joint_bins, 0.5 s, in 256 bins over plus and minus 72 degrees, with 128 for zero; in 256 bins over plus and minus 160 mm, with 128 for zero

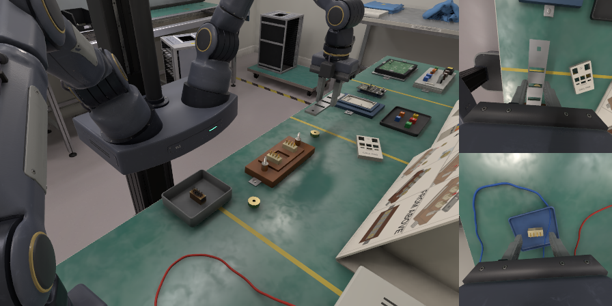R joints 23 46 -12 55 -9 69 -37, 543 -511 53, 0 0 -100, -15 99 0, 56. L joints -3 19 -8 106 -22 55 -82, 428 268 98, 0 0 -100, 100 -1 0, 33. Torso joints 497. Base. Camera 741 -479 461, -55 60 -59, 74 68 0

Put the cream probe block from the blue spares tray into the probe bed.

129 131 128 130 128 123 128 129 128 128 128 128 128 128 128 46 128 128 128 128
